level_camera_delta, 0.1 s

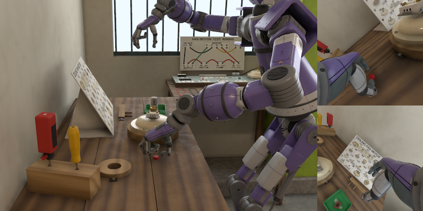R -57 176 1540, 0 100 0, -95 0 -32, 62, tips 15 8 124, 24 85 125, 6 85 125, -10 40 66. L -5 501 1036, -3 100 0, 100 3 -7, 18, tips 17 -24 106, 17 -70 107, 6 -43 74, -10 -40 66. Base. Camera 509, 0 29 96, 100 -1 0

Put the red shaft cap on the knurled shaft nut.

R500500500500500500501t500499500i500499500r500500500 L500510500500500500499t500500500i500500500m500500500r500500500 B500500500
